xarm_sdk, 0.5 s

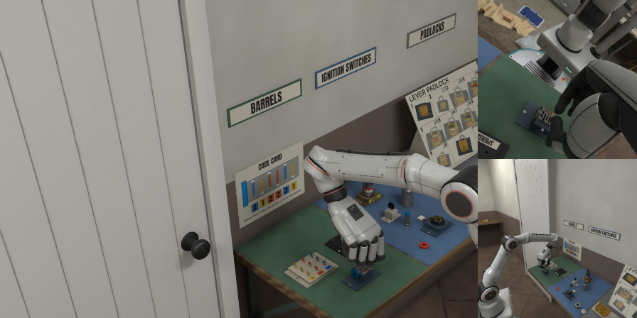R 528 132 63, 6 2 -100, -97 -23 -6, 0, tips 24 53 155, 26 81 157, 9 62 105, -14 57 94, -30 56 84. Base. Camera -526 939 1144, 79 -36 -49, -45 -89 -8
arm.set_servo_cartesian([527.5, 131.8, 62.9, -176.4, 0.2, -76.9])
arm.set_gripper_position(0)
arm.move_thumb(24.5, 53.3, 154.5)
arm.move_index(25.9, 81.4, 157.2)
arm.move_middle(9.0, 61.6, 105.4)
arm.move_ring(-14.1, 57.1, 93.5)
arm.move_little(-30.0, 55.7, 84.4)
base.move(0.0, 0.0, 0.0)

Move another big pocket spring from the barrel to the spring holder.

arm.set_servo_cartesian([523.0, 137.0, 55.6, -184.3, 0.7, -94.5])
arm.move_thumb(24.4, 53.4, 154.6)
arm.move_index(25.8, 80.9, 157.1)
arm.move_middle(8.9, 61.8, 105.7)
arm.move_ring(-14.2, 57.1, 93.5)
arm.move_little(-29.6, 55.8, 84.5)
base.move(0.1, -0.1, 0.0)
